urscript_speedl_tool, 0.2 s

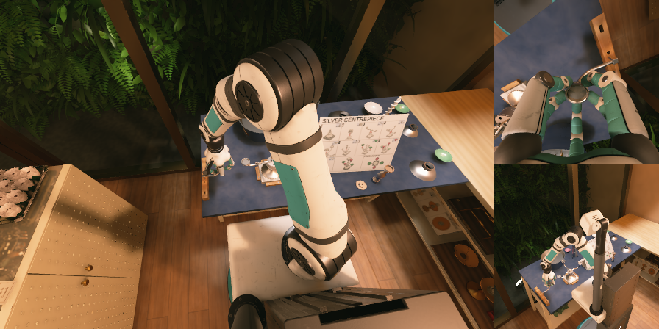R -118 738 438, 0 100 -1, -29 1 96, 34, tips 0 -24 146, 24 -8 146, 15 20 146, -14 20 146, -23 -8 146. Base. Camera 896, 0 85 53, 100 0 0

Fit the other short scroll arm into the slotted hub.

speedl(in_tool([-0.097, -0.047, -0.084, 0.00, 0.00, 0.67]), a=5)
rq_move(225)
set_thumb([0.000, 0.000, 0.000])
set_index([0.000, 0.000, 0.000])
set_middle([0.000, 0.000, 0.000])
set_ring([0.000, 0.000, 0.000])
set_little([0.000, 0.000, 0.000])
set_base([0.000, 0.000, 0.00])
